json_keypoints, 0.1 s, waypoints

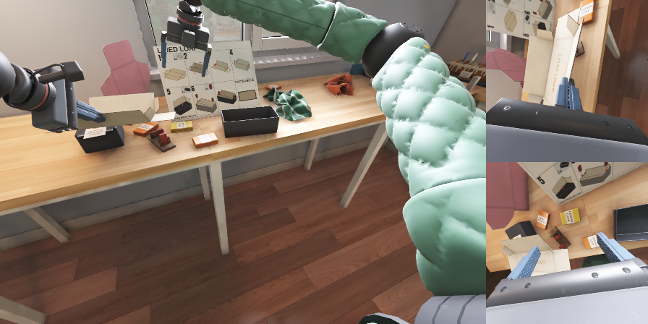R 836 -14 243, 19 27 -94, -2 -96 -28, 109. L 651 206 192, 64 -30 -70, -74 2 -68, 0. Base. Camera 144 -20 412, 74 -20 -64, -26 -97 0
{"right": {"points": [812.7, -47.3, 355.8, 836.8, 47.6, 260.9, 834.6, -76.6, 224.5]}, "left": {"points": [573.8, 242.7, 276.5, 643.3, 206.3, 185.1, 658.2, 206.0, 198.9]}, "base": [0.0, 0.0, 0.000]}

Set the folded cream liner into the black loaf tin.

{"right": {"points": [812.2, -49.2, 355.8, 836.3, 45.7, 260.9, 834.1, -78.5, 224.5]}, "left": {"points": [573.3, 241.2, 276.3, 642.4, 204.4, 184.7, 658.1, 204.1, 199.2]}, "base": [-9.0, -75.1, -0.030]}
